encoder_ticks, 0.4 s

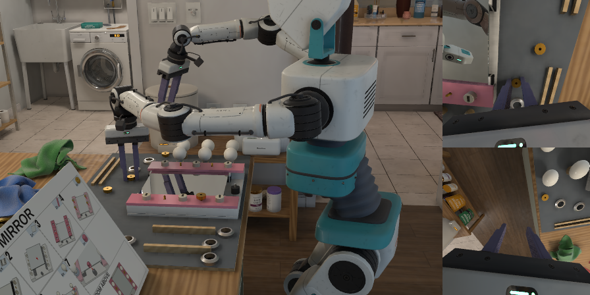R joints 117 13 -124 54 -64 70 38, 674 -153 173, 32 -2 -95, 7 100 0, 56. L joints 84 17 -81 50 81 -92 -24, 615 168 24, 0 0 -100, 83 56 0, 24. Torso joints 295. Base. Camera -273 1343 651, 41 -84 -35, -90 -43 -2
3382,2192,635,2666,1319,2848,2483,56,3009,2242,1127,2618,2973,999,1780,24,295,0,0,2048

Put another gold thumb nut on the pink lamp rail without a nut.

3382,2192,635,2666,1319,2848,2483,56,3025,2243,1135,2624,2977,979,1784,17,295,0,0,2048
